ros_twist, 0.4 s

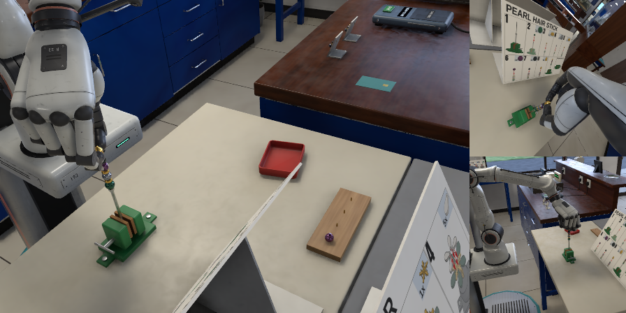R 497 -160 187, -2 0 -100, 65 -76 -2, 0, tips 24 51 154, 26 80 156, 9 62 93, -14 58 83, -30 58 75. Camera 992 -450 579, -49 62 -61, 82 57 -8

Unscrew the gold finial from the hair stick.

twist: {linear: {x: 0.003, y: 0.000, z: 0.001}, angular: {x: 0.01, y: 0.00, z: 0.99}}
gripper: {position: 0.000}
thumb: {thumb_x: 0.000, thumb_y: 0.000, thumb_z: 0.000}
index: {index_x: 0.000, index_y: 0.000, index_z: 0.000}
middle: {middle_x: 0.000, middle_y: 0.006, middle_z: -0.007}
ring: {ring_x: -0.002, ring_y: 0.005, ring_z: -0.006}
little: {little_x: -0.002, little_y: 0.003, little_z: -0.004}
